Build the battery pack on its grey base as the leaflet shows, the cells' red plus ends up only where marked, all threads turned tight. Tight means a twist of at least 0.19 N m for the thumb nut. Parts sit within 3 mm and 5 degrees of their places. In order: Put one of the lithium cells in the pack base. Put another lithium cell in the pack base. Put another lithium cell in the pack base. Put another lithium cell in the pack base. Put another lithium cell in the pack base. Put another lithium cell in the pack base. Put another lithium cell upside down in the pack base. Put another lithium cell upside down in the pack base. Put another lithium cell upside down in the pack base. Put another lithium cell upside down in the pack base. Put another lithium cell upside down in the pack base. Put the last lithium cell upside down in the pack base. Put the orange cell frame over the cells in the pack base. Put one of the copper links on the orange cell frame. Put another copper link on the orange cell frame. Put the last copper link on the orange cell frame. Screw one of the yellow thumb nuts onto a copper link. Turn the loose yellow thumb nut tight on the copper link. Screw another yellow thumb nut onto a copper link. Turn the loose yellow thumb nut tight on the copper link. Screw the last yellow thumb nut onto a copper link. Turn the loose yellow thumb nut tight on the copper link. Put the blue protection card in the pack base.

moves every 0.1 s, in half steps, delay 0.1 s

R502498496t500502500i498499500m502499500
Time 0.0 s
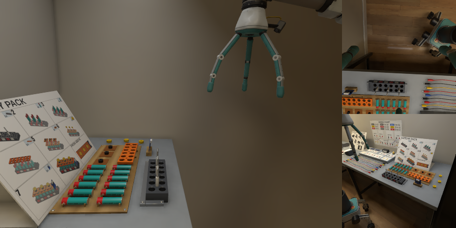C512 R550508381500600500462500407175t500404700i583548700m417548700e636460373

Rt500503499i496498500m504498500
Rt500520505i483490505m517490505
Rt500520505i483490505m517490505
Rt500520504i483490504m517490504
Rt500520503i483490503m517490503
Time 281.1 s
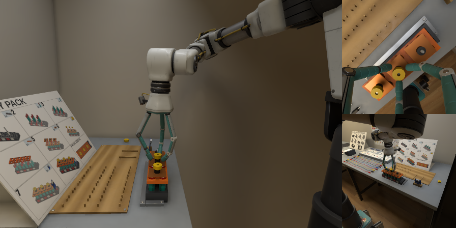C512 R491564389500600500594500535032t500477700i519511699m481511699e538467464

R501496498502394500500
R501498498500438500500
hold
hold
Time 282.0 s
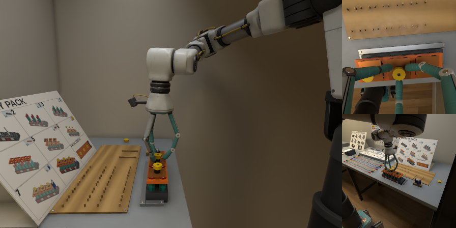C512 R491564389500600500550500586030t500479700i518511699m481511699e536465464

R501498498500514500500t500501499i497498500m503498500
R501498498500554500500t500504499i496498499m503498499
R501498498500600500500t500508497i491495496m508495497
R503498497500638500500t500511497i487493495m512493496
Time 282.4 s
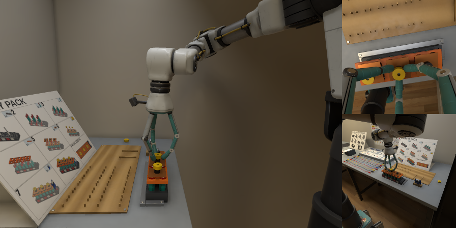C512 R491564389500600500558500582023t500482699i515509700m485509699e537465464

R503498497500654500500t500511496i485493494m512492495
R503498497500660500500t500510497i486494495m512491495e509508504
R503496497500662500500i485495495
R503496497500664500500t500511497i483494494m513490495
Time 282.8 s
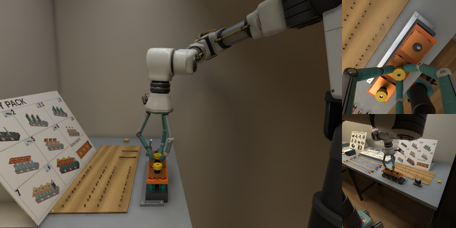C512 R491564389500600500600500507020t500484699i515507699m486509698e538468464

R503498497500664500500t500510497i485495495m511491496
R503498497500664500500
R501496498500664500500e507506502
R501498498500664500500
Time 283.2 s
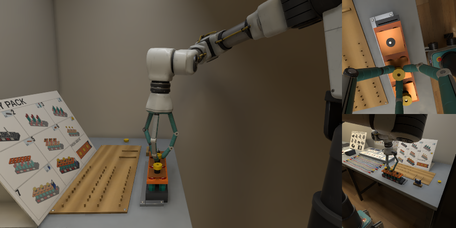C512 R491564389500600500576500435020t500484699i514507699m486509699e539470464

R501498498500664500500i485495495m513491495
R501498498500664500500i486495495m512491495
R501498498500664500500i484495495m513490495
R501498498500664500500i486495495m512491495
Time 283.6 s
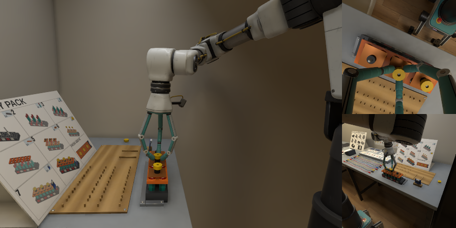C512 R491564389500600500487500401020t500484699i514508699m486509699e539471464

R501496498500664500500t500509497e509508504
R501498498500664500500
R502498500500664500500
R502498500500664500500
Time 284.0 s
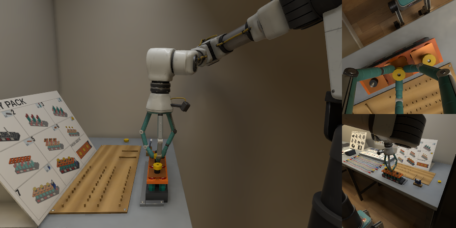C512 R491564389500600500415500447020t500484699i514508699m486509699e540474464

R502498500500664502500
R502496500500664502500e511508503
R502498500500662500500i485496495
R502498500500662500500t500511497i483494494m514490494
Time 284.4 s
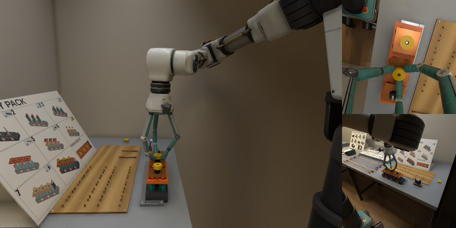C512 R491564389500600500405499533020t500484699i514508699m486509699e541476464

R502498500500664500500t500512496i481493493m516489493
R502496500500664500500t500514496i479492492m518487492e511510503
R504496499500656502500
R504498499500614502500
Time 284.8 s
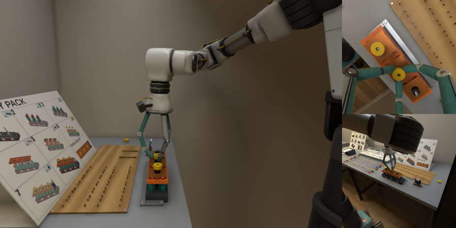C512 R491565389500600500455500589019t500484699i514508699m486509698e542478464

R504498499500566502500m519488492
R504496499500528500500
hold
Rt500513496i480493493m518489493
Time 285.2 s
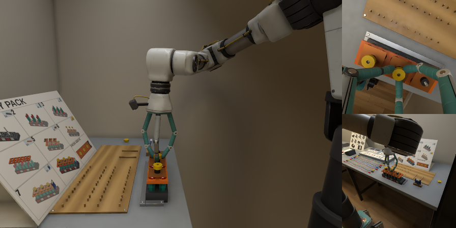C512 R491564389499600500504500600019t500484699i513508699m486508699e543480464

hold
hold
R503498497500496500500t500507498i490497497m509494497
R503498497500488500500t500501500i499500500m500499500
R503498497500450500500t500499500i501500500m499500500
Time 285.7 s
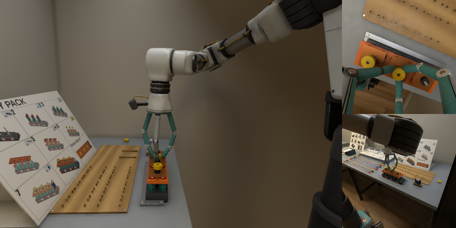C512 R491564389500600500505500600019t500484699i514508699m486508699e543480464

R503498497500406500500t500498500i501501500m499501500
R504498499500372500500t500498500i502501500m499501500e497480505
R502498500500356500500t500498500m498502500
R501496498500350500500
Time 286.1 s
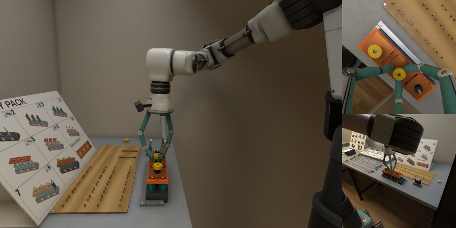C512 R491565389500600500457500591025t500481699i516510699m483509699e542479464

R501496498500348500500t500498500i502501500
R501498498500348500500
R501496498500348500500i502501500m499500500
R501498498502348500500t500499500e495480503
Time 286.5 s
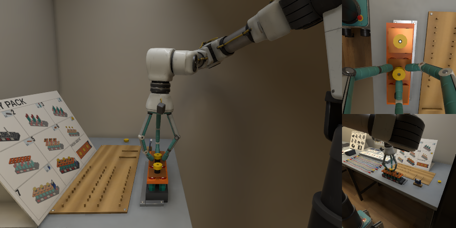C512 R491564389500600500405500531029t500479699i518511699m482511699e542476464

R504498499502348500500
R501498498500348502500
R501498498500348500500m500501500
R501498498500348500500
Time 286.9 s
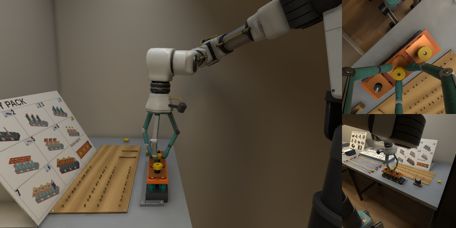C512 R491565389500600500413500451031t500478699i519511699m481511699e540474464

R502496500502348500500
R503498497502348500500e497482505
R503498497502348500500
R503498497500348500500
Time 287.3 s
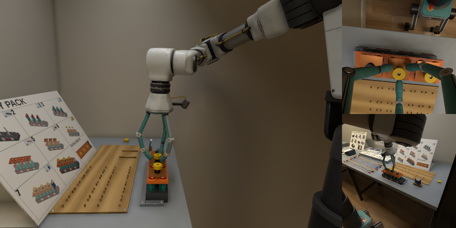C512 R491564389500600500477500403031t500478699i519511699m481511699e540472464

R501496498500348500500
R501496498500348500500
R502498500500348500500
R504498499502348500500e499484504
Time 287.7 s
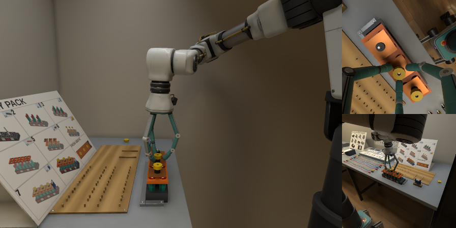C512 R491564389500600500556500417031t500478699i519511699m481511699e539470464

R502498500500348500500
R501498498500348500500
R501498498500348500500
R503498497500348502500e499482502
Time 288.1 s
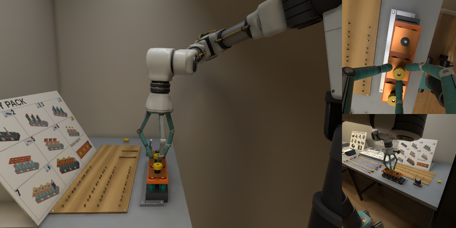C512 R491565389500600500599500485031t500478699i519511699m481511699e538468464

R501496498500348502500
R501496498500348502500
R501496498502354500500
R503498497502392500500
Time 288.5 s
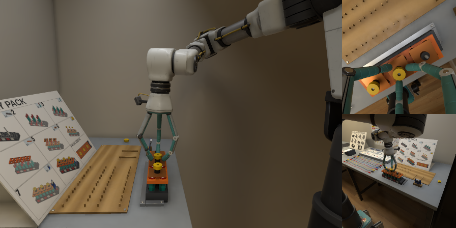C512 R491564389499600500578500562031t500478699i519511699m481511699e537466464

hold
hold
hold
hold
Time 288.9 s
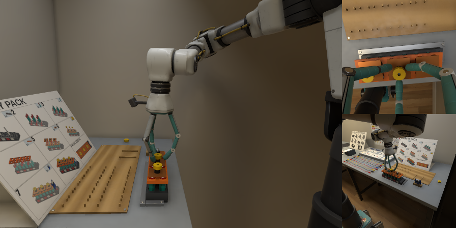C512 R491564389500600501551500586031t500478699i519511699m481511699e536465464

hold
R502498500500502500500t500504500i496498500m503497500
R502498500500504500500
R502498500500506500500t500504500i496498500m503498500
R501498498500514500500t500501500i499499500m501500500
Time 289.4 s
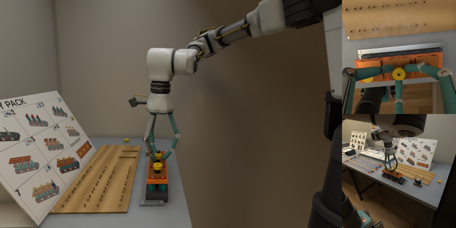C512 R491564389500600500551500586025t500481699i516510699m483509699e536465464

R501498498500554500500t500506498i492495497m508496497
R501498498500598500500t500512496i485491494m515491494
R501498498500636500500t500516494i480489491m519488492
R501496498500654502500i480490492e510506506
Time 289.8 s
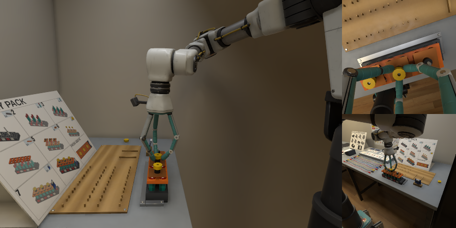C512 R491565389500600500575500566020t500483699i514507699m486509698e537466464

R503496497500660502500i480491492m517488493
R503496497500662502500t500508498i486496496m511491496
R503496497498664500500
R503496497498664500500m510490496
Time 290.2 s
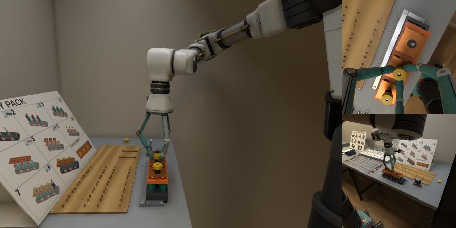C512 R491565389500600501599500486020t500484698i515507699m486509698e537468464

R501496498498664500500t500509497i485496495e511510503
R501496498500664500500
R501498498500664500500
R501496498500664500500
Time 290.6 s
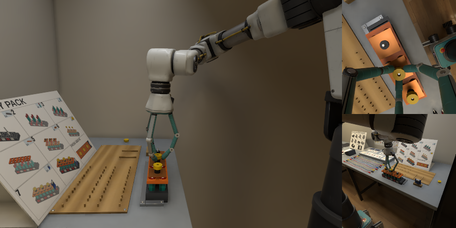C512 R491565389500600500551500414020t500483698i514508699m486508699e539470464

R501498498500662500500t500510497i485494495m512491495e509508504
R501496498500662500500t500511497i484493495m514491495
R501496498500664500500
R501496498500664500500i484494494
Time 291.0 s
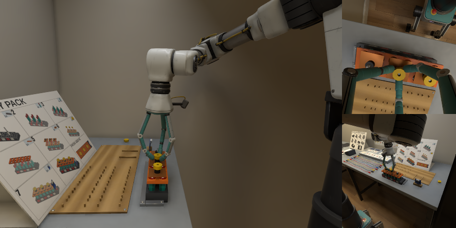C512 R491565389500600500466500406020t500483698i514508699m486508699e539472464

R501498498500664500500e509506504
R501498498500664502500t500509497i486496495m511491495
R501498498500664502500
R501496498500664500500
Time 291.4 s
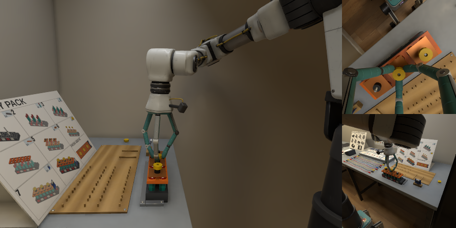C512 R491565389500600500406500467020t500483699i514507699m486508699e540474464

R502496500500662500500
R502498500500662500500
R502498500500664502500e511508503
R502498500500664502500
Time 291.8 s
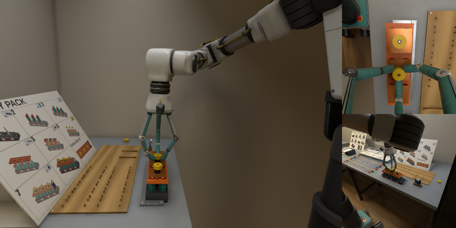C512 R491565389500600500414500551020t500483698i514508699m485508699e541477464

R502496500500664502500
R502496500498656500500
R504496499498614500500
R504496499500566500500
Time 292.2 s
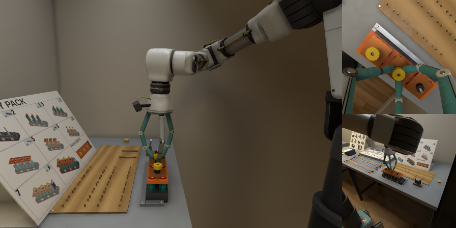C512 R491565389500600500484500599020t500483699i513508699m485508699e542479464

hold
Rt500511497i485495495m513492495
Rt500512496i483494494m515490494
Rt500514495i481492492m517489493
